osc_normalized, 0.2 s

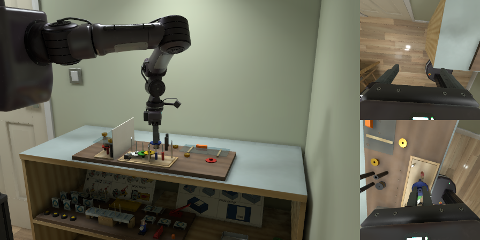R 423 -338 112, 0 1 -100, -94 -34 0, 12. L 480 420 290, 0 0 -100, 0 -100 0, 110. Base. Camera -648 -799 497, 92 31 -25, 32 -95 0

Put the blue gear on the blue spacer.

[0.000, 0.003, -0.072, -0.008, -0.016, 0.000, 1.00, 0.000, 0.000, 0.000, 0.000, 0.000, 0.000, -1.00, 0.000, 0.000, 0.000]
